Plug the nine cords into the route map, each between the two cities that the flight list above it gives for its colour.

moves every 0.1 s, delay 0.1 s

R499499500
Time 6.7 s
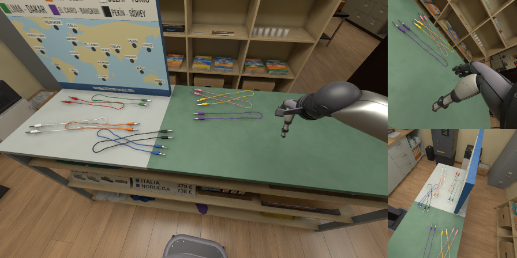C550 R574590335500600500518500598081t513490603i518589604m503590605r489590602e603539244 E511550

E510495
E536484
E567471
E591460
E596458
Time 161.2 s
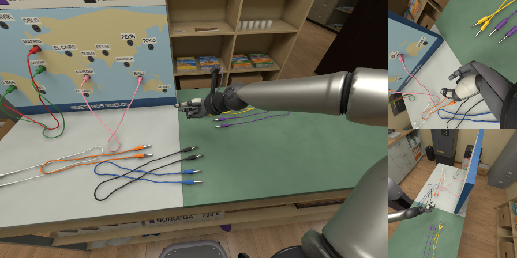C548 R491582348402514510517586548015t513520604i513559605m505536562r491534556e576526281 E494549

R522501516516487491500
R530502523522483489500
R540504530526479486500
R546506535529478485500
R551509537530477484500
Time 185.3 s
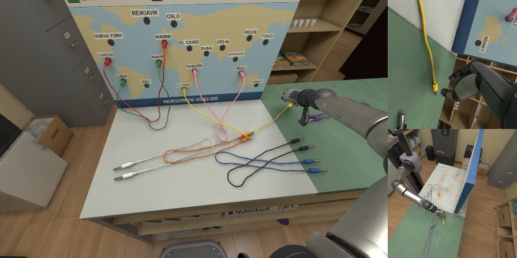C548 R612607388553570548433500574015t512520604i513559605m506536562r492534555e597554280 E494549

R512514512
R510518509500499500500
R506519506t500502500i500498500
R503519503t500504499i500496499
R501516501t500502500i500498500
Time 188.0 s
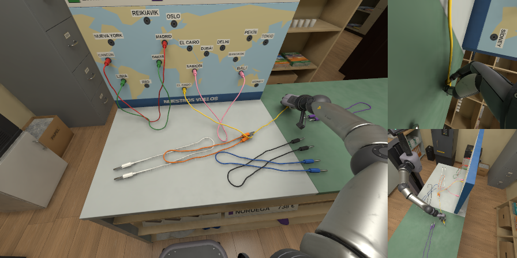C548 R617617393552570549432500573003t513528604i514550605m506537554r492534550e595566285 E494549

R499488498
R500475496t502512496i502487495
R500462493t502507498i501491497m500501499r500501499
R500448487t501505499i500493498
R500439481m500500501
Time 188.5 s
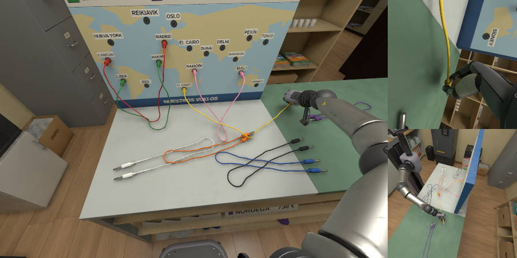C548 R617609391552570549432500573004t513528604i514550605m506538553r492535548e596562284 E494549

R499434474
R499434469t501508498
R498435464t501510497i501491497
R496436461t501511496i502489496m500500499
R493438459t501512496i502488496r500501500
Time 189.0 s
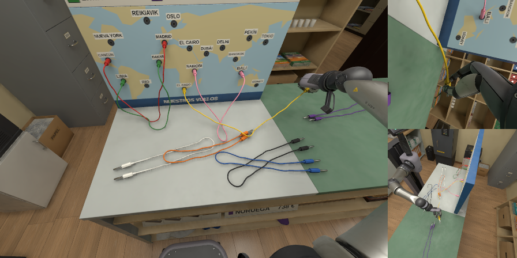C548 R617584381552570549432500573004t513527604i513550606m506538554r492536547e601552272 E494549

R490439458t501513496i502486495e515504466
R485440458t502515495i503485494e513511473
R481441459e511516481
R473444462500500499500t501515495e508516487
R464450465500499498500e505512493
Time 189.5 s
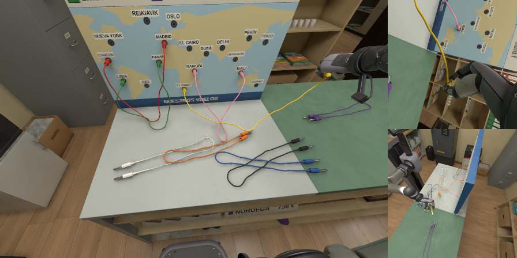C548 R612561365552570549432500573003t513528604i515549605m506538553r492536547e606553259 E494549

R452463467500492491500e504511496
R442477470500486484500e503511498
R435489472500481479500e502511501
R432497473500480477500
R430502474500480477500
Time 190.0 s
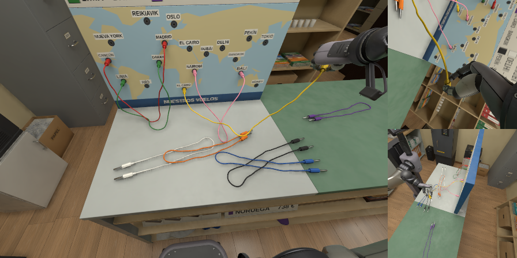C548 R592549353555561557423511563003t513528604i515549605m506538553r492536547e608558257 E494549

R428504475501481477500
R427507477501482477500t503515495
R427508478501483478500
R428511480500485479500
R428512481500486479500
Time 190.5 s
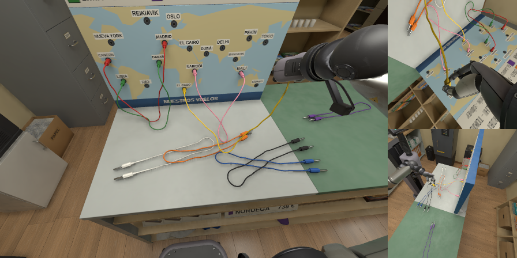C548 R564551345556542571417536543003t513528604i515549605m506538553r492536547e607555259 E494549

R428514483499487480500
R429515485499488481500t503511497i500490497e472461526
R432517488498489483500t502509497i499492497
R436517492498490485500t502507498i499494498
R445516495498492487500t501506498m500500501
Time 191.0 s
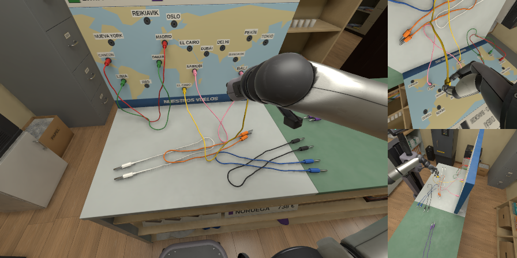C548 R537556339553529580424558530004t515528604i513550606m506538553r492536547e598540268 E494549

R455514497498493490500
R471509498t500506499i501493498r500499501
R485505499
hold
hold
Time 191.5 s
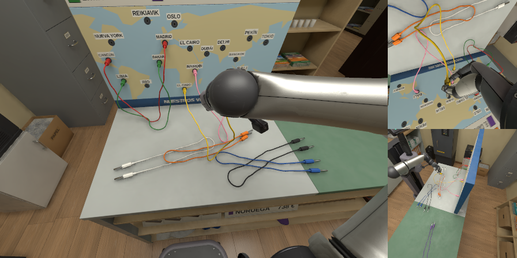C548 R523560338550525583429566523004t515527605i513550606m506538554r492536548e587531275 E494549

hold
B500501500
Rt499507498 B500508500
B500521499
B501537499
R493499499500500499500 B501549499
